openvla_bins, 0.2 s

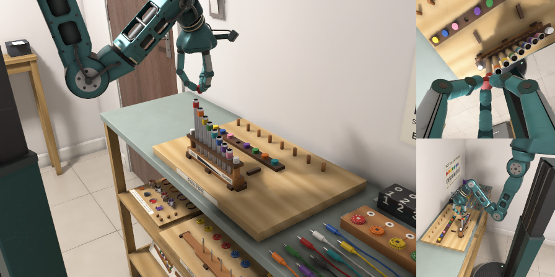R -22 -137 1053, 6 89 44, -45 42 -79, 11, tips 0 -13 151, 13 8 151, -12 7 151. Base. Camera 573, -5 -90 -44

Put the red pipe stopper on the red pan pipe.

121 128 123 127 128 128 61 128 128 128 128 128 128 128 128 128 128 128 128
